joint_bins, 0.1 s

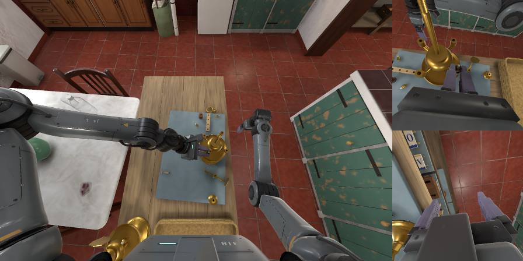R joints 17 3 9 77 1 -94 -10, 523 -331 56, 0 0 -100, 0 -100 0, 94. L joints 98 32 -125 123 -15 -2 -103, 339 -44 262, -6 -70 -71, -100 8 0, 14. Torso joints 595. Base. Head 0 69. Camera 216 0 852, 36 0 -93, 0 -100 0

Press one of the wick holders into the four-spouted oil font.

128 128 128 128 128 128 128 255 127 128 128 128 128 128 128 1 128 128 128 128 128 128
